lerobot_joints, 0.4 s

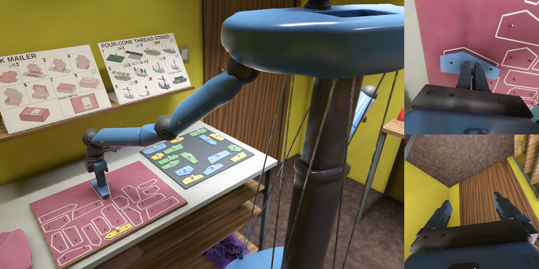R joints 64 -3 125 31 -103 -52, 341 -490 173, 57 0 -82, 0 100 0, 94. L joints 65 43 43 0 -86 46, 330 749 60, 0 0 -100, -93 -36 0, 11. Torso joints 719. Base. Camera -814 637 846, 85 -26 -46, -30 -95 -2
{"right_j1.pos": 63.9, "right_j2.pos": -3.2, "right_j3.pos": 125.3, "right_j4.pos": 31.4, "right_j5.pos": -103.1, "right_j6.pos": -51.5, "right_grip.pos": 100, "left_j1.pos": 64.9, "left_j2.pos": 43.2, "left_j3.pos": 42.5, "left_j4.pos": 0.2, "left_j5.pos": -85.8, "left_j6.pos": 46.3, "left_grip.pos": 11, "t1.pos": 719.5, "forward.pos": 0.0, "left.pos": 0.0, "turn_left.pos": 0.0}

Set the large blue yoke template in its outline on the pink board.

{"right_j1.pos": 63.9, "right_j2.pos": -3.2, "right_j3.pos": 125.3, "right_j4.pos": 31.4, "right_j5.pos": -103.1, "right_j6.pos": -51.5, "right_grip.pos": 100, "left_j1.pos": 64.8, "left_j2.pos": 43.8, "left_j3.pos": 39.4, "left_j4.pos": 0.2, "left_j5.pos": -83.2, "left_j6.pos": 46.3, "left_grip.pos": 0, "t1.pos": 719.5, "forward.pos": 0.0, "left.pos": 0.0, "turn_left.pos": 0.0}
